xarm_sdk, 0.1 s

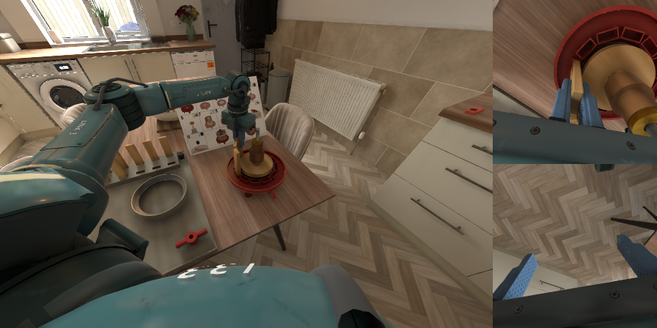R 327 -352 342, 0 0 -100, 0 100 0, 110. L 549 281 142, 0 0 -100, -14 -99 0, 11. Base. Head 26 43. Camera 104 36 506, 66 32 -68, 43 -90 0
right.set_servo_cartesian([327.1, -352.4, 342.3, 180.0, 0.0, -180.0])
right.set_gripper_position(850)
left.set_servo_cartesian([549.3, 280.5, 142.0, -180.0, 0.3, -8.3])
left.set_gripper_position(85)
base.move(0.0, 0.0, 0.0)
head.move(25.7, 43.0)

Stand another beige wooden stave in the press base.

left.set_servo_cartesian([549.1, 280.6, 137.7, -180.0, 0.2, -8.3])
left.set_gripper_position(1)
base.move(0.1, 0.1, 0.0)
head.move(25.6, 43.0)
